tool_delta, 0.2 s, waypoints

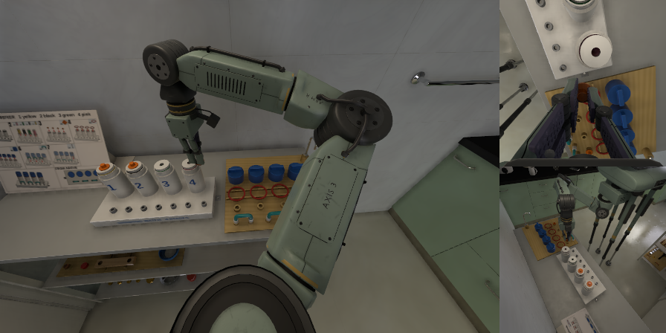R -157 332 377, 0 100 0, 17 0 98, 12. Base. Head -5 45. Camera 548, 0 71 71, 100 0 0

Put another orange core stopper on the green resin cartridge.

R547499483500500500488 B500500500
